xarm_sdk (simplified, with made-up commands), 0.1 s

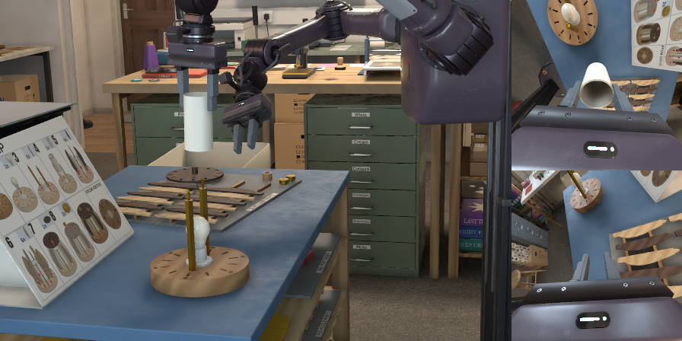R 498 -72 165, 8 76 -65, 84 -40 -36, 27. L 580 173 307, 4 -3 -100, 86 -51 5, 56. Base. Camera 450 1845 574, 1 -97 -24, -100 0 -4
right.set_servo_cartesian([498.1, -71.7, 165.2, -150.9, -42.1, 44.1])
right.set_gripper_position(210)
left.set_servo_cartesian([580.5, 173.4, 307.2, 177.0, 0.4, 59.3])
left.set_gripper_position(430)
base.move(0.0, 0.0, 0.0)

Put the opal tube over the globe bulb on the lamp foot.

right.set_servo_cartesian([497.1, -70.9, 165.8, -150.9, -42.2, 44.0])
left.set_servo_cartesian([579.2, 174.5, 307.8, 177.0, 0.3, 59.3])
left.set_gripper_position(388)
base.move(-5.4, 44.3, 4.8)
